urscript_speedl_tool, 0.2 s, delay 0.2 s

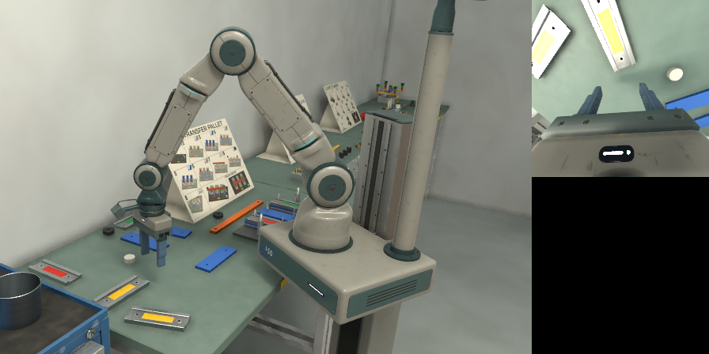R -249 617 1104, 1 100 0, -68 0 73, 68. Base. Camera 691, 2 33 94, 100 -7 0

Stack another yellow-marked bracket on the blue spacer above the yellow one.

speedl(in_tool([0.183, 0.011, 0.045, 0.00, -0.01, -0.50]), a=5)
rq_move(98)
set_base([0.000, 0.000, 0.00])
